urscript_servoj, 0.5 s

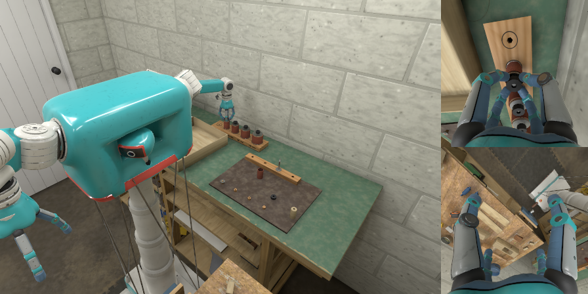R joints 85 105 -59 127 115 -101 -43, 298 -379 454, 1 -9 -100, 2 100 -9, 126, tips 0 -73 123, 72 0 123, 0 72 123, -72 0 123. L joints -57 35 59 80 67 -83 -123, -160 740 102, 0 1 -100, -60 80 0, 24, tips 0 20 123, 20 0 123, 0 -18 124, -17 0 124. Torso joints 625. Base. Camera 775 -360 901, -55 61 -58, 75 66 -1
servoj([1.4792, 1.8252, -1.0304, 2.2232, 2.0143, -1.7596, -0.7566]) # right
rq_move(0) # right
set_thumb([0.000, -0.073, 0.123]) # right
set_index([0.072, 0.000, 0.123]) # right
set_middle([0.000, 0.072, 0.123]) # right
set_ring([-0.072, 0.000, 0.123]) # right
servoj([-1.0012, 0.6044, 1.0385, 1.3900, 1.1631, -1.4421, -2.1543]) # left
rq_move(205) # left
set_thumb([0.000, 0.020, 0.123]) # left
set_index([0.020, 0.000, 0.123]) # left
set_middle([0.000, -0.018, 0.124]) # left
set_ring([-0.017, 0.000, 0.124]) # left
set_torso([0.625])
set_base([0.000, 0.000, 0.0000])

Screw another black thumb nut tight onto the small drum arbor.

servoj([1.4790, 1.8261, -1.0304, 2.2237, 2.0143, -1.7587, -0.7569]) # right
servoj([-0.9946, 0.5997, 1.0458, 1.3888, 1.1533, -1.4491, -2.0687]) # left
rq_move(243) # left
set_thumb([0.000, 0.010, 0.120]) # left
set_index([0.009, 0.000, 0.119]) # left
set_middle([0.000, -0.005, 0.119]) # left
set_ring([-0.007, 0.000, 0.119]) # left
